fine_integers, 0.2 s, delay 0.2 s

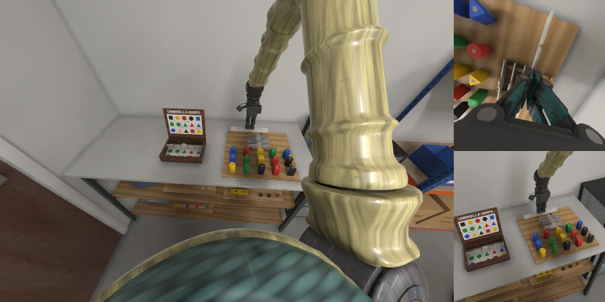R 732 -451 127, 0 -1 -100, 88 -47 1, 3. Base. Head -24 46. Camera 124 -33 662, 64 -28 -72, -41 -91 0
73242,-45091,12659,26859,16085,-24,270,0,0,0,-4182,7987

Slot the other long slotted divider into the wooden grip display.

72171,-35004,12865,26916,16114,-46,0,-2,0,-2,-4176,7986
